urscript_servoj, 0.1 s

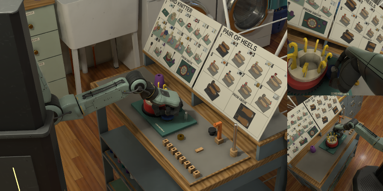R joints 71 4 98 3 -61 12, 297 -503 55, 19 -1 -98, 18 -98 5, 9, tips 23 35 129, 24 75 131, 8 52 82, -13 50 73. Torso joints 706. Base. Camera -1246 -459 1202, 83 3 -56, 0 -100 -5
servoj([1.2330, 0.0681, 1.7122, 0.0472, -1.0712, 0.2081])
rq_move(234)
set_thumb([0.023, 0.035, 0.129])
set_index([0.024, 0.075, 0.131])
set_middle([0.008, 0.052, 0.082])
set_ring([-0.013, 0.050, 0.073])
set_torso([0.706])
set_base([0.000, 0.000, 0.0000])

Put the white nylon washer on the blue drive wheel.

servoj([1.2321, 0.0667, 1.7054, 0.0451, -1.0662, 0.2088])
rq_move(242)
set_thumb([0.023, 0.037, 0.128])
set_index([0.024, 0.071, 0.130])
set_base([0.000, 0.000, -0.0003])
